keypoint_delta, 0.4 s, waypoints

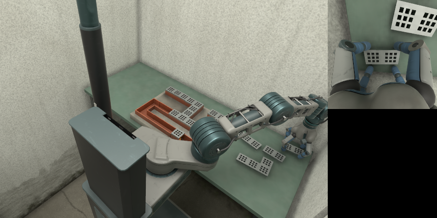R 701 833 705, 0 100 0, -19 0 98, 87, tips 0 -53 157, 53 0 157, 0 53 157, -53 0 157. Base. Camera 857, 4 66 75, 100 -6 0

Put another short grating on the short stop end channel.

R501506499496501512500500491t500505500i495500500m500495500r505500500 B500500500
